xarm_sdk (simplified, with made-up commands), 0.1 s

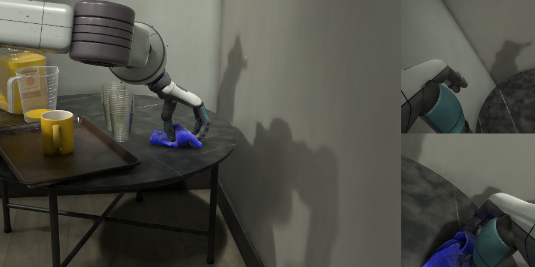R 937 -321 428, 2 -1 -100, 87 -50 2, 44, tips 21 26 153, 30 91 155, 6 91 154. L 790 100 855, 14 0 -99, -99 0 -14, 119, tips 21 14 152, 30 -130 154, 6 -130 154. Camera -138 -1476 1001, 66 67 -34, 72 -69 4
right.set_servo_cartesian([936.8, -320.9, 428.0, 178.7, -0.1, 60.3])
right.set_gripper_position(315)
right.move_thumb(21.3, 26.5, 152.6)
right.move_index(29.6, 90.6, 154.5)
right.move_middle(5.8, 91.4, 153.8)
left.set_servo_cartesian([789.7, 99.8, 855.3, -171.9, -0.1, -89.8])
left.set_gripper_position(850)
left.move_thumb(21.4, 13.5, 151.9)
left.move_index(29.9, -129.6, 153.6)
left.move_middle(5.8, -130.1, 154.5)

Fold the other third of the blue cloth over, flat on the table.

right.set_servo_cartesian([937.3, -321.9, 427.4, 178.7, -0.1, 60.3])
right.set_gripper_position(317)
right.move_thumb(21.4, 25.9, 153.6)
right.move_index(29.6, 91.1, 155.0)
right.move_middle(5.7, 91.7, 153.9)
left.set_servo_cartesian([789.9, 99.7, 855.1, -171.9, -0.1, -89.8])
